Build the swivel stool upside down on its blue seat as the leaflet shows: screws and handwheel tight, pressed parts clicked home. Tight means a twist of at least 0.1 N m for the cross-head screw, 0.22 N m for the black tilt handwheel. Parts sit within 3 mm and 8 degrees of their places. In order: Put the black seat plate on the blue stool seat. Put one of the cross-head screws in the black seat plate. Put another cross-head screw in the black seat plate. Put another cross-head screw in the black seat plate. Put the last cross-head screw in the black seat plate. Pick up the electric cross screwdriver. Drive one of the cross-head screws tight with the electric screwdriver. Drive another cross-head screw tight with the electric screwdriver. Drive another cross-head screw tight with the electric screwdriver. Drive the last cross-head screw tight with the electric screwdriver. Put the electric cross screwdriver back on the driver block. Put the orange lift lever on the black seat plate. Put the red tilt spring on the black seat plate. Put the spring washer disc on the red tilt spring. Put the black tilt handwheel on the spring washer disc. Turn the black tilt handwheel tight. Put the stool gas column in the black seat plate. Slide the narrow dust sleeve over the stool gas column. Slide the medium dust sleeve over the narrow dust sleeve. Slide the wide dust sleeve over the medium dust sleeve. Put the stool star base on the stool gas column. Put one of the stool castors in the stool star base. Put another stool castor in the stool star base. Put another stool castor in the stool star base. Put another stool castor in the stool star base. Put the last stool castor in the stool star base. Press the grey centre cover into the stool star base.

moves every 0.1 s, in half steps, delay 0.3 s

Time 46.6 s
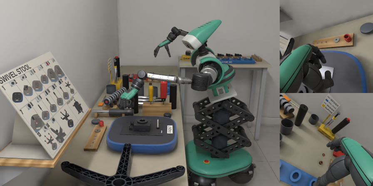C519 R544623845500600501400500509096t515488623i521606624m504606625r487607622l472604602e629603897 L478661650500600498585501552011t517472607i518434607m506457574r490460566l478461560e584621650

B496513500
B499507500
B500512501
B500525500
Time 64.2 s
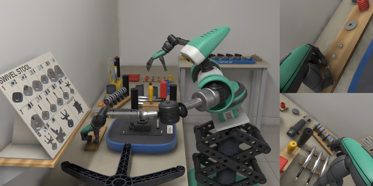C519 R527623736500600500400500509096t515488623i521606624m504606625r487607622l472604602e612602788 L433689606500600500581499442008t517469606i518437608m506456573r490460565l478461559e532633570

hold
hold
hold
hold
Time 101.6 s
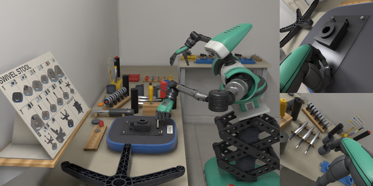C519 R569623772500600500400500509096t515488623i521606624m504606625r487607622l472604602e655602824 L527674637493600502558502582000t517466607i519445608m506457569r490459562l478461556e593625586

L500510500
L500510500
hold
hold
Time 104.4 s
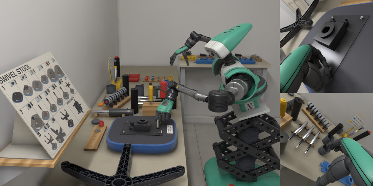C519 R569623772500600500400500509096t515488623i521606624m504606625r487607622l472604602e655602824 L526675637493600502558502582000t517461607i519448608m507457574r490460566l479461560e593625586

R494502508497498501500t500506501i500494501m500494500r500494500l500496502 L500496500t500500499i500501499
R484508519494494504500t500511501i500489501m500488500r500488500l500491504e497532512 L500494500t500505500i499494500m499500500r499500500l500500499
R473518534491488505500t500511501i500488501m500488500r500488500e482568523 L500490500t500509501i498488500m500500502r500500501l500500501
R462524542488484506500t500506500i500495500m500495500r500495500e482578523 L500484500t500510500i498487500r500500502
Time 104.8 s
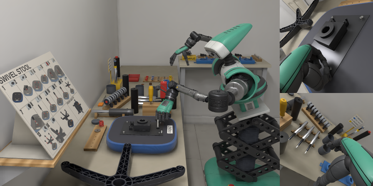C519 R569623772500600501400500509096t515488623i521606624m504606625r487607622l472604602e657599822 L527675637493600502558502582000t518461607i520449608m507457573r490460565l479461559e593625586

R459526540486482506500t500505500i500496500m500495500r500496500l501497502e494556513 L500480500
R455518520487480509500t500511501i500495501m500497500 L500470500
R455510496489482510500t500502500i500499500m500498500r500498500 L500464500
R467500462495488506500t500508500i500497500m500498500r500499500e420578510 L500470500
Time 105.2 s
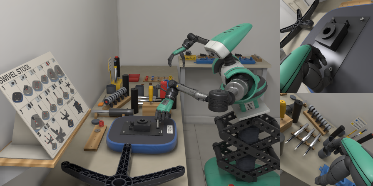C519 R564627778498600494400498501080t515499624i521594626m504595625r488595622l472596606e655611826 L527673637493600502558503582005t518468607i518439608m506457574r490460565l479461559e593625586

R481486433500494504500t500496499i500501499m500499500e381596498 L499480502
R490474415504498506500t500497500e367576481 L500486500
R492470405505498507500 L501494498
R493468399504496506500t500498500
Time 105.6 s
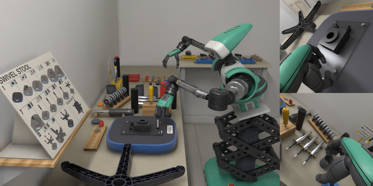C519 R555629777493599485401492489071t515505625i521591626m504592625r488593622l473594608e646622828 L527667637493600502558503582011t518471606i517435608m507457574r490460566l479461559e593623586

R492470396505496504500
R489474397505498504500
R485480397504498506500
R480490397505502503500e418464441
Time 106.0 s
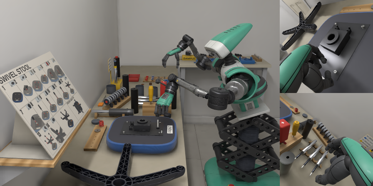C519 R553623758489599487402487486073t515502625i521591625m504591625r488592622l473594608e619633822 L526665637493600502558503582011t518471606i517435608m507457574r490460566l479461559e593622586

R473502398506510496500e431440440
R464514403507518490500e443426439
R460526408506522487500e452424435
R459534418504522487500e458440431
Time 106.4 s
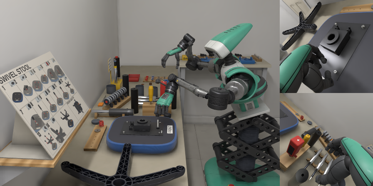C519 R550619736486599491402485485074t515502624i521591625m504591625r488592622l473594608e598628809 L527665637493600502558503582011t518471606i517435608m507457574r490460566l479461559e593622586

R460532430503520488500e466452433
R469524445503516490500e476462444
R479518461501512494500
R488512479500508496500
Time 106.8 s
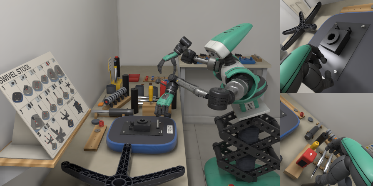C519 R542624717494600498400494499074t515502624i521591625m504591625r488592622l473594608e586613794 L527665637493600502558503582011t518471606i517435608m507457574r490460566l479461559e593623586

R495504491
hold
hold
hold
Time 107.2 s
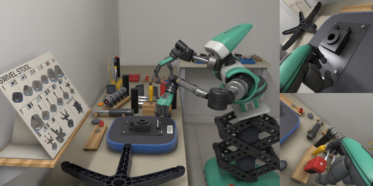C519 R537628708500600500400500509074t515502624i521591625m504591625r488592622l473594608e582608784 L526665637493600502558503582011t518471606i517435608m507457574r490460566l479461559e593622586

hold
R499514502499498502500t500505500i500494500m500495500r500495500l500496502
R498532504499496502500r500490500
R497548505500496500500t500505500i500494500m500495500r500495500
R498558504500496500500t500505500i500495500m500495500r500495500l500494501
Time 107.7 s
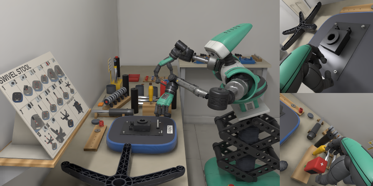C519 R537628708500600500400500509074t515502624i521591625m504591625r488592622l473594608e582608784 L526665637493600502558503582011t518471606i517435608m507457574r490460566l479461559e593622586

R500562500t500504500m500495500l500495500
R500560500t500504500m500499500l500496500e503524512
R500552500t501516499i500491500m500496500
R500540500t500503500i500498500m500499500r500499500
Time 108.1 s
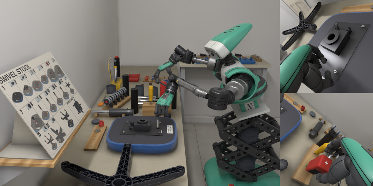C519 R536638708500600500400500506062t515508624i521584625m504585625r488585622l473588609e582614786 L526665637493600502558502582011t518471606i517435608m507457574r490460566l479461559e593622586

R502534501t500498500i500501500
R500526500
R500514500
Rt500499500
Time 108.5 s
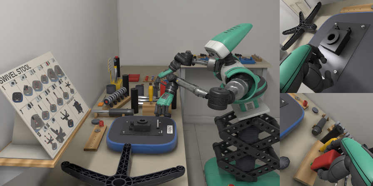C519 R536649708500600500400500506045t516519624i521577625m504581625r488583622l473584609e582619788 L527665637493600502558503582011t518471606i517435608m507457574r490460566l479461559e593622586

R502498501
hold
hold
hold
R500502500t500505500i500495500m500495500r500495500l500495500
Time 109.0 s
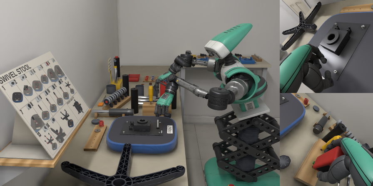C519 R536652708499600500400499506054t515512624i521581625m504582625r488582622l473584609e582620789 L527665637493600502558503582011t518471606i517435608m507457574r490460566l479461559e593622586

hold
R500502500t500505500i500495500m500495500r500495500
Rt500504500i500495500m500495500r500495500l500496500
Rt500504500i500495500m500495500r500495500l500495500
Rt500504500m500495500r500495500
Rt500499500i500495500m500495500r500495500l500495500
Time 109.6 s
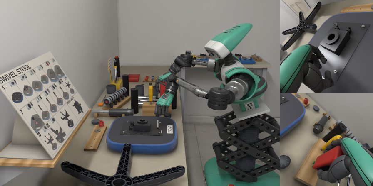C519 R536653708499600500400499506045t515516624i521577625m504577625r488578622l473580609e582621789 L526665637493600502558503582011t518471606i517435608m507457574r490460566l479461559e593622586

Rt500506499i500497499m500498499r500495500l500494500
Rt502526494i500488498m500494498
Rt504543484i499480494m500490496r500495499
Rt505547479i499476492m500487495r500493498
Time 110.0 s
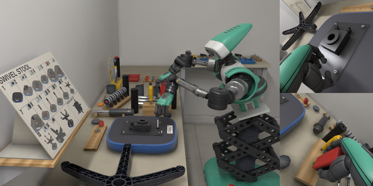C519 R536653708499600500400499506039t515518625i521573625m504572626r488572622l473575609e582621789 L526665637493600502558503582011t518471606i517435608m507457574r490460566l479461559e593622586

Rt504547479i499473491m500485495r501492498
Ri500472491m501484495l500498500
Rt503545480
hold
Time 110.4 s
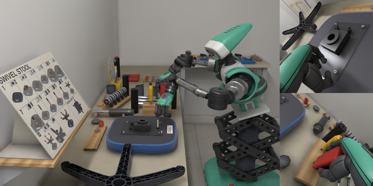C519 R536653708499600500400499506035t517522624i520573625m504572625r487571622l473570609e582621789 L526665637493600502558503582011t518471606i517435608m507457574r490460566l479461559e593622586

hold
R500488500 L498488490
R502476501t502546479m500485495 L498476477
R503460499 L497460461
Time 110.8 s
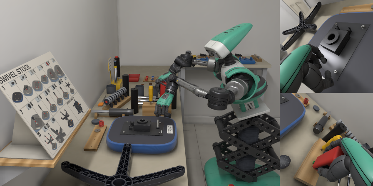C519 R536653708500600500400500506035t517522624i521572625m504571625r488570622l472568609e582621789 L527665637493600502558503582011t518471606i517435608m507457574r490460566l479461559e593622586

R503448499 L498448448
R501440498e500472496 L495436440
R500436500e501466494 L494434435
R502430501e502466492 L494432433
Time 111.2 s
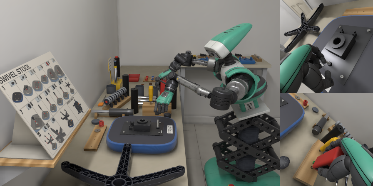C519 R536648708500600500400500506035t517522624i521572625m504571625r488570622l472568609e582619788 L526659631493600502558502582011t518471606i517435608m507457574r490460566l479461559e595621584

R507426503500498500500t501546479e502470492 L495434436
R520440510500490500500e509478509 L496442443
R530464517500484500500e514490522 L497454452
R528476516500486500500e515494525 L496464467499500502500
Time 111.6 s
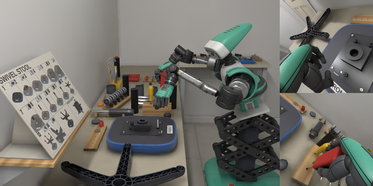C519 R536634709499600500400499506035t517522624i521572625m504571625r488570622l472568609e582613787 L525645617493600502558502582011t518471606i517435608m507457574r490460566l479461559e602619580

R521486512500490500500 L499478479
R511492505500494500500 L499486488
hold
hold
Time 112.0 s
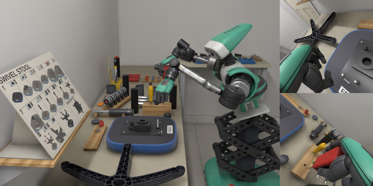C519 R542627711499600499400499497035t517521624i521572625m504571625r488570622l472568609e585610790 L524636608493600502558502582011t518471606i517435608m507457574r490460566l479461559e606618578

L502500501
hold
Rt500546479 B501506500
B503516500
